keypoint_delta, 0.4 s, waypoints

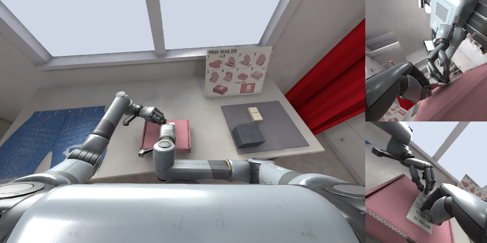R -79 572 265, 0 98 21, -1 -21 98, 0, tips 16 44 121, 24 51 124, 6 50 124, -13 51 121. L -107 565 335, 77 57 -28, -54 82 19, 0, tips 17 -41 124, 24 -56 124, 6 -52 125, -14 -43 56. Base. Camera 668, 0 85 52, 100 0 0

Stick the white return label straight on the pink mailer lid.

R500510500500501496500499504t502510495i500492497m500497498r500500500 L499501499501499500501499500t500493498i500504499m500505498r500500500 B500500500
